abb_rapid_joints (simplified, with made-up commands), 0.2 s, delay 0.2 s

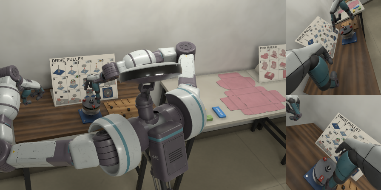R joints 127 48 -105 125 53 -71 87, 670 -95 166, 1 6 -100, 100 0 1, 86, tips 22 -14 151, 22 130 152, 9 55 93. L joints 85 42 -43 87 90 -84 -44, 784 217 152, 0 0 -100, -22 98 0, 17, tips 25 -32 134, 26 -84 135, 9 -55 93. Torso joints 433. Camera -622 759 1326, 58 -57 -59, -62 -77 13
T_ROB_R: MoveAbsJ [127.3,47.9,-105.1,125.4,52.6,-71.2,87.5], v10, fine, tool0;
T_ROB_R: g_MoveTo 85.7;
T_ROB_R: Set_thumb [21.9,-13.9,151.5];
T_ROB_R: Set_index [21.7,129.9,152.4];
T_ROB_R: Set_middle [8.8,54.5,92.7];
T_ROB_L: MoveAbsJ [84.8,42.2,-42.7,86.7,90.0,-84.1,-43.9], v10, fine, tool0;
T_ROB_L: g_MoveTo 16.7;
T_ROB_L: Set_thumb [24.5,-32.2,133.5];
T_ROB_L: Set_index [25.6,-84.0,135.1];
T_ROB_L: Set_middle [8.7,-54.6,92.7];
Set_torso [432.9];

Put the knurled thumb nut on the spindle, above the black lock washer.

T_ROB_R: MoveAbsJ [127.7,48.1,-104.7,125.6,53.2,-71.5,87.1], v20, fine, tool0;
T_ROB_R: g_MoveTo 67.9;
T_ROB_R: Set_thumb [21.8,-0.1,153.4];
T_ROB_R: Set_index [21.7,115.6,154.6];
T_ROB_R: Set_middle [8.9,54.7,92.2];
T_ROB_L: g_MoveTo 17.0;
T_ROB_L: Set_thumb [24.2,-31.4,133.5];
T_ROB_L: Set_index [25.3,-83.8,135.5];
T_ROB_L: Set_middle [8.7,-54.8,92.9];
